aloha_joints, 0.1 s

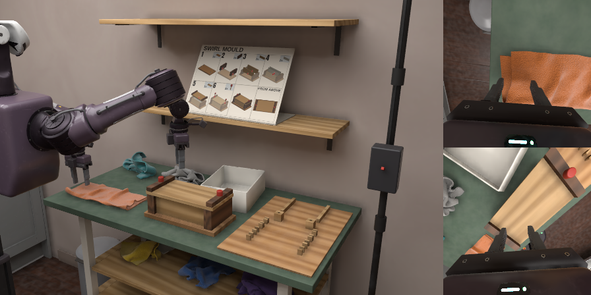R joints 128 50 -129 97 -78 22 -4, 500 -309 1068, 0 0 -100, -70 -72 0, 45. L joints 101 40 -124 97 -60 7 -32, 491 207 899, 0 -5 -100, 4 -100 5, 57. Torso joints 777. Base. Camera -702 -1145 1588, 84 46 -30, 48 -88 0
[1.763, 0.699, -2.161, 1.685, -1.051, 0.121, -0.563, 0.52, 2.230, 0.868, -2.253, 1.695, -1.367, 0.388, -0.073, 0.41, 0.777, 0.000, 0.000, 0.000]

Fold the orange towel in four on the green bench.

[1.760, 0.697, -2.161, 1.683, -1.049, 0.119, -0.563, 0.52, 2.230, 0.868, -2.253, 1.695, -1.367, 0.388, -0.072, 0.41, 0.777, 0.000, 0.000, 0.000]
